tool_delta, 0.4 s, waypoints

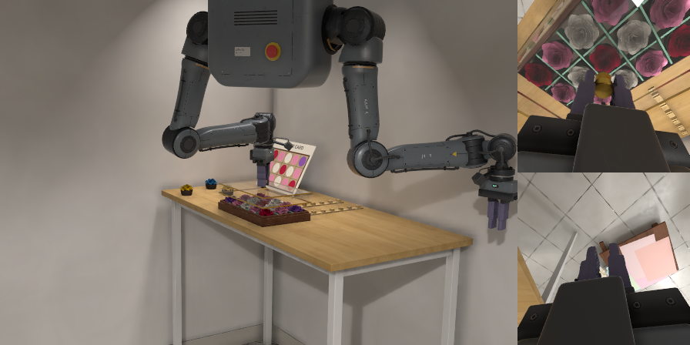R 644 413 1684, 0 100 0, 67 0 -74, 16. L 21 404 2216, 0 100 0, 34 0 94, 25. Base. Camera 1299, 0 16 99, 100 -1 0

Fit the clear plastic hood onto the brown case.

R500500500500500500500 L502502500500500500475
